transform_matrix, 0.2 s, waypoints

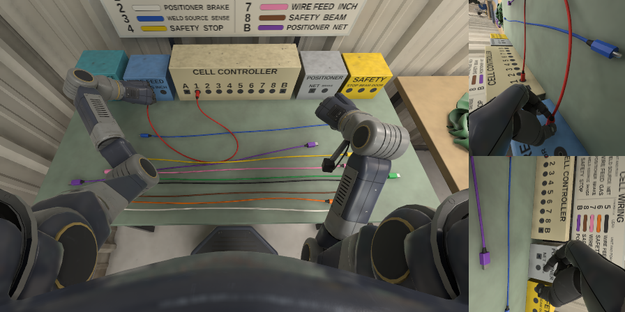R 458 -293 157, 46 -54 -71, 76 65 0, 12, tips 15 28 124, 15 66 125, 7 44 74, -10 40 66, -22 39 60. L 631 327 56, 69 9 -72, 5 98 18, 2, tips 16 -35 124, 16 -60 125, 7 -44 64, -10 -43 57, -22 -41 51. Base. Head 0 63. Camera 97 0 621, 45 0 -89, 0 -100 0
right matrix: -0.463 0.757 0.462 0.458 0.534 0.654 -0.536 -0.293 -0.708 -0.001 -0.707 0.157; gripper: 0.012; thumb: 0.015 0.028 0.124; index: 0.015 0.066 0.125; middle: 0.007 0.044 0.074; ring: -0.010 0.040 0.066; little: -0.022 0.039 0.060
left matrix: -0.727 0.051 0.685 0.631 0.157 0.983 0.093 0.327 -0.669 0.175 -0.723 0.056; gripper: 0.002; thumb: 0.016 -0.035 0.124; index: 0.016 -0.060 0.125; middle: 0.007 -0.044 0.064; ring: -0.010 -0.043 0.057; little: -0.022 -0.041 0.051
base: 0.000 0.000 0.000
head: -0.001 1.101

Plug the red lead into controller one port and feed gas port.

right matrix: -0.463 0.757 0.462 0.458 0.534 0.654 -0.536 -0.293 -0.707 -0.001 -0.707 0.157; thumb: 0.016 0.027 0.124; middle: 0.006 0.043 0.074; ring: -0.010 0.040 0.065; little: -0.021 0.039 0.060
left matrix: -0.726 0.051 0.686 0.635 0.157 0.983 0.093 0.328 -0.670 0.175 -0.722 0.056; gripper: 0.000; thumb: 0.017 -0.047 0.120; index: 0.018 -0.048 0.121; middle: 0.007 -0.045 0.063; little: -0.022 -0.042 0.052
